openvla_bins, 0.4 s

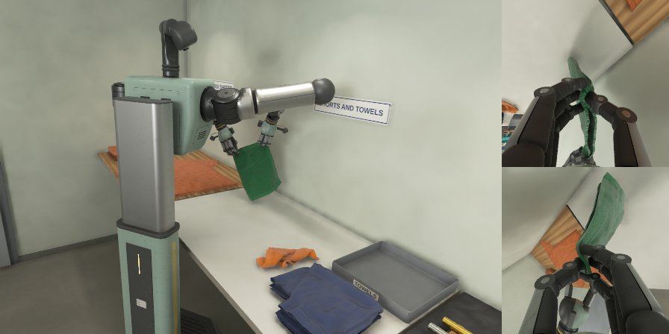R 63 -129 1685, -25 64 73, -7 74 -67, 3, tips 0 -10 145, 23 2 145, 0 11 148, -23 -4 144. L -86 -83 1762, 44 84 31, 34 -48 80, 3, tips 0 8 143, 23 -7 145, 0 -13 146, -23 -6 145. Base. Camera 722, 5 -95 -30

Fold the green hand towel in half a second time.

128 135 134 131 165 153 0 128 128 128 128 128 128 128 128 128 128 128 128 121 115 130 161 109 142 0 128 128 128 128 128 128 128 128 128 128 128 128 128 128 128
